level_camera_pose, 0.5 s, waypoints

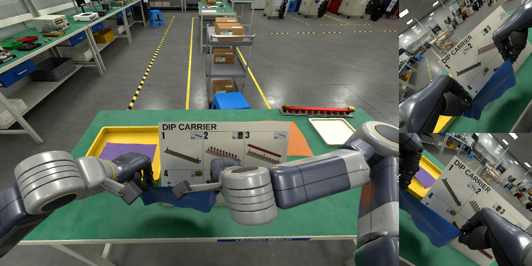R 48 435 249, -2 100 6, -5 -6 100, 0, tips 16 37 126, 24 52 126, 4 50 127, -12 46 121, -28 49 110. L -140 417 245, 11 99 4, -31 7 -95, 0, tips 15 -40 125, 22 -52 126, 4 -50 126, -13 -47 121, -27 -49 110. Base. Head 0 43. Camera 613, 0 68 73, 100 0 0
R512609312498600506495494600000t500500500i500500500m500500500r500500500l500500500 L465604311511599504469507405000t500500500i500500500m500500500r500500500l500500500 B500500500 E500500

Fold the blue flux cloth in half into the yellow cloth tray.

Rt502524491i497488495m500492496l500501500 Lt501479492i498514494m500506497 B497643500 E501500
